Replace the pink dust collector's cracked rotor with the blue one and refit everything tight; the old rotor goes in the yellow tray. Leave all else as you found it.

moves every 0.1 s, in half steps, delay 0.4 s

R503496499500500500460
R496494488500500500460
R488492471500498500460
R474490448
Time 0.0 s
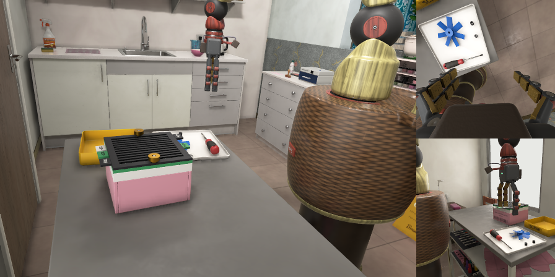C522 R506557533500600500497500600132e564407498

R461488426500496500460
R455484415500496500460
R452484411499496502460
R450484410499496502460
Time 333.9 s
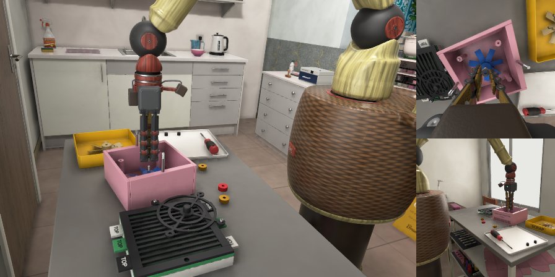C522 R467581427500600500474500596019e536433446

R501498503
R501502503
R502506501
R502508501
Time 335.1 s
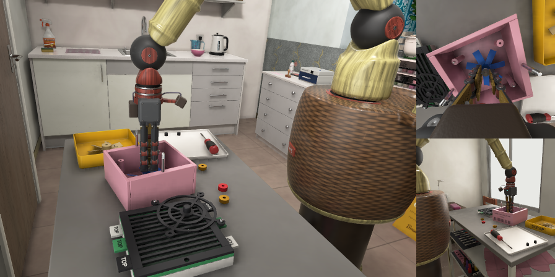C522 R467587427500600500474500596019e534437446

R502496501500500500497
hold
hold
hold
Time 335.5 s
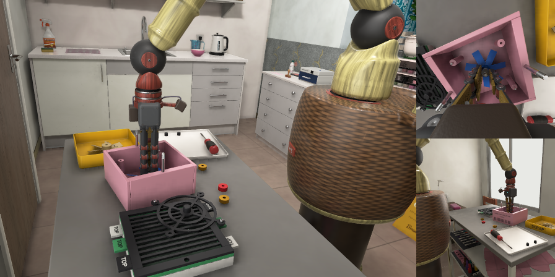C522 R467589427500600500474500596019e533439446

hold
hold
R501496503500500500507
hold
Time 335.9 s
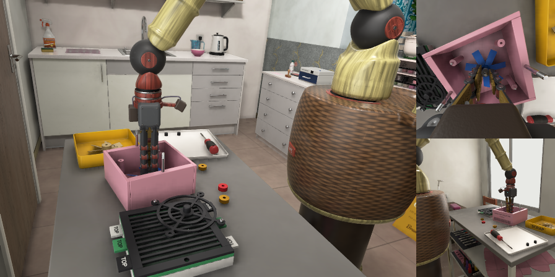C522 R467589427500600500474500596019e533439445

hold
hold
hold
hold
hold
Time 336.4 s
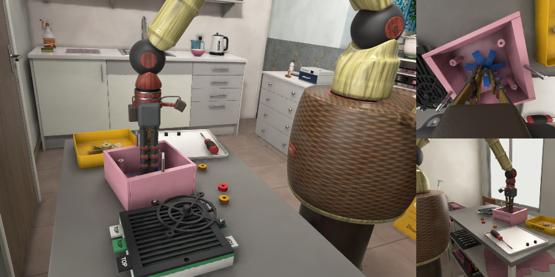C522 R467589427500600500474500596020e533439445

hold
R504476502500498500500
R504454502500492500509
R508436501499474502500
R518434503500458500500
R535442504500450500500
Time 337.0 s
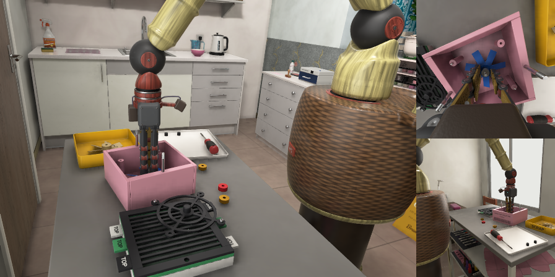C522 R467589427500600500474500596026e533439445

R555460503500448500500
R579480502500446500500
R596490503500442500500
R608496506501440498500
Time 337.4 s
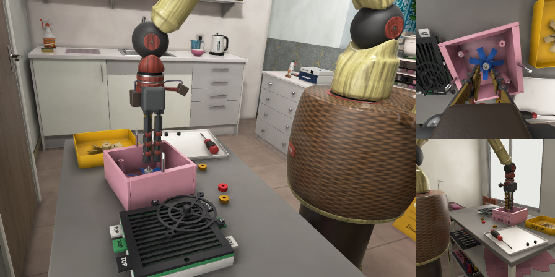C522 R469578428500600500457500590029e538430447

R608498506501438498500
R606502505501438498500
R600508504501438498500
R583522504498438499500
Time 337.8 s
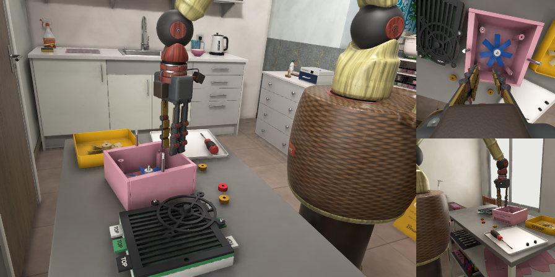C522 R484573428499600500424500565035e549421448

R564538502498440499500
R544558503501442498500
R525570502501444498500
R512566503500454500500
